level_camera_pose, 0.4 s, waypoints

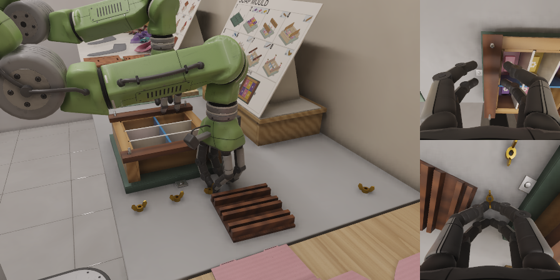R 17 390 579, -2 100 2, -72 -3 69, 0, tips 18 -7 147, 18 8 147, -18 5 146, -18 -7 146. L -121 314 843, 0 100 0, 37 0 -93, 45, tips 19 31 146, 18 -31 146, -18 -30 147, -18 30 146. Base. Camera 407, 0 45 89, 100 1 0
R504597395498600502428497569000t500500500i500500500m500500500r500500500 L470579461500600500537500407045t500500500i500500500m500500500r500500500 B500500500

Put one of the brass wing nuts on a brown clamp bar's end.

R504588395t500523487i500468480m500470480r500529481 L464568478500600500552500414055t500505500i500495500m500494500r500506500
